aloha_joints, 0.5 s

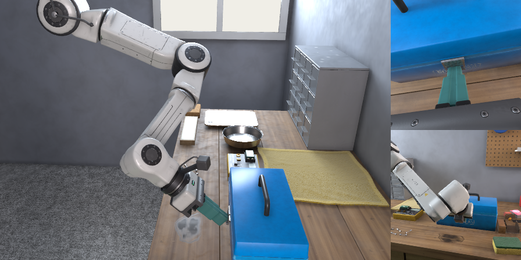R joints 43 72 127 107 161 91 -130, 410 -536 64, 53 -52 -67, -71 -71 0, 0. Torso joints 560. Camera -74 -990 575, 61 68 -40, 75 -67 0
[0.757, 1.265, 2.225, 1.872, 2.818, 1.584, -2.264, 0.00, 0.560]

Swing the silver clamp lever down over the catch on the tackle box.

[0.763, 1.254, 2.230, 1.856, 2.826, 1.578, -2.269, 0.01, 0.560]
